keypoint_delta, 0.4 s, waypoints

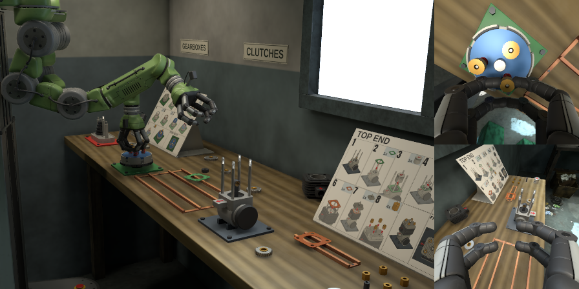R -32 278 1492, 60 59 -54, -66 0 -75, 28, tips 18 -22 131, 18 22 131, -18 21 130, -18 -22 130. L -319 469 1829, 0 100 0, 90 0 -44, 13, tips 20 15 131, 18 -14 130, -18 -5 129, -18 5 129. Base. Camera 548, 0 23 97, 100 -1 0

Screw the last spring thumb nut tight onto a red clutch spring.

R499500499497499498503499504t500501499i500500500m500500500r500501500 L498501497503499498495499503t500502500i500499500m500499500r500502500 B500500500
